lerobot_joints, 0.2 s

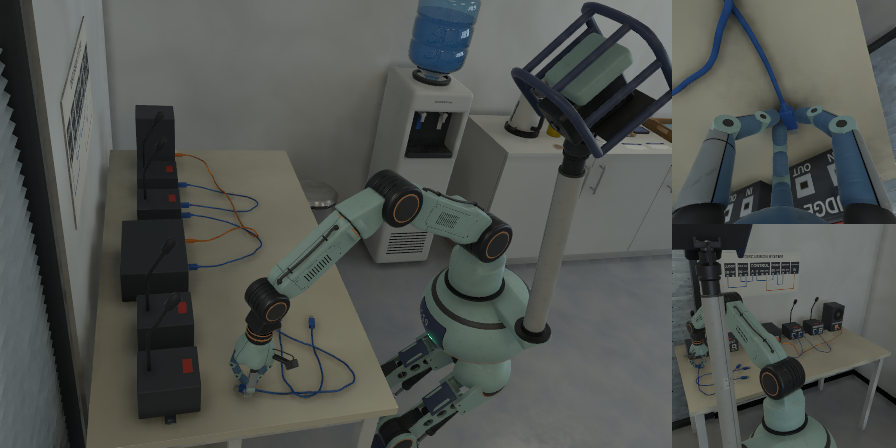R joints -14 47 72 -6 46 -3, 597 154 770, 11 -1 -99, 93 36 10, 14, tips 0 -15 145, 17 12 147, -10 -1 142. Torso joints 190. Base. Camera 833 1036 1821, -34 -77 -54, -94 31 14
{"j1.pos": -14.5, "j2.pos": 46.8, "j3.pos": 71.7, "j4.pos": -6.2, "j5.pos": 45.6, "j6.pos": -2.7, "grip.pos": 10, "thumb_x.pos": 0.0, "thumb_y.pos": -14.7, "thumb_z.pos": 144.7, "index_x.pos": 17.0, "index_y.pos": 12.4, "index_z.pos": 146.7, "middle_x.pos": -9.7, "middle_y.pos": -0.5, "middle_z.pos": 142.3, "t1.pos": 189.8, "forward.pos": 0.0, "left.pos": 0.0, "turn_left.pos": 0.0}

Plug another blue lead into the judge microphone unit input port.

{"j1.pos": -14.4, "j2.pos": 47.1, "j3.pos": 71.5, "j4.pos": -6.2, "j5.pos": 45.6, "j6.pos": -2.7, "grip.pos": 21, "thumb_x.pos": 0.0, "thumb_y.pos": -24.7, "thumb_z.pos": 145.7, "index_x.pos": 24.0, "index_y.pos": 15.4, "index_z.pos": 146.7, "middle_x.pos": -21.7, "middle_y.pos": 10.5, "middle_z.pos": 145.3, "t1.pos": 189.8, "forward.pos": 0.0, "left.pos": 0.0, "turn_left.pos": 0.0}
